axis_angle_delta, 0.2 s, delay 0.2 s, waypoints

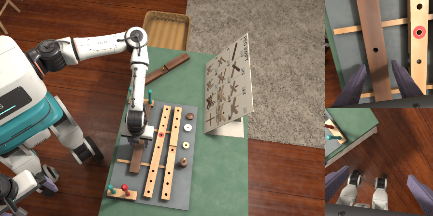R 436 -61 328, 0 0 -100, 0 -100 0, 128. L 392 352 49, 0 0 -100, 74 68 0, 56. Base. Camera 766 149 1172, -35 31 -88, 63 78 2

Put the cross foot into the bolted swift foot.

right position: 0.0 0.1 0.0
left position: 0.0 0.0 -1.2; rotation: -0.08 -0.99 -0.09 0.2; gripper: 1.6
base: -0.1 0.0 0.0
